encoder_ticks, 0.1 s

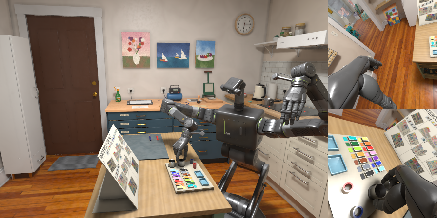R joints 122 46 -111 125 60 -72 89, 496 -155 53, 0 1 -100, 100 -6 0, 30, tips 15 16 124, 15 77 125, 7 44 65, -10 41 57, -22 41 51. L joints 139 60 -65 95 93 -115 35, 414 343 398, 0 0 -100, -100 0 0, 96, tips 15 12 123, 21 -106 124, 4 -106 125, -13 -107 122, -28 -104 102. Torso joints 164. Base. Camera 1378 493 632, -72 -65 -23, -67 74 0
3431,2576,790,3465,2736,1224,3057,30,15,16,124,15,77,125,7,44,65,-10,41,57,-22,41,51,3628,2735,1307,3129,3106,735,2451,96,15,12,123,21,-106,124,4,-106,125,-13,-107,122,-28,-104,102,164,0,0,2048

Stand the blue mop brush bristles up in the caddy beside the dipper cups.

3481,2580,813,3458,2806,1205,3020,32,15,14,124,15,79,125,7,44,71,-10,41,62,-22,40,55,3626,2737,1307,3131,3106,736,2452,96,15,12,123,21,-106,124,4,-106,125,-13,-107,122,-28,-104,102,165,0,0,2048
